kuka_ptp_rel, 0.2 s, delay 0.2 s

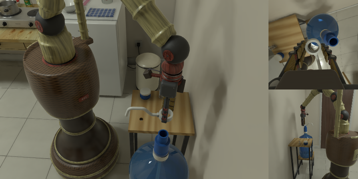R joints -10 28 18 81 0 53 -20, 674 113 225, 0 -1 -100, 51 -86 0, 52. Torso joints 248. Base. Camera 1001 -329 853, -55 48 -69, 66 75 -1

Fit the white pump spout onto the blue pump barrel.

PTP_REL {A1 1.75, A2 1.84, A3 -0.69, A4 -2.31, A5 0.13, A6 1.11, A7 -1.31}
GRIP(44.3)
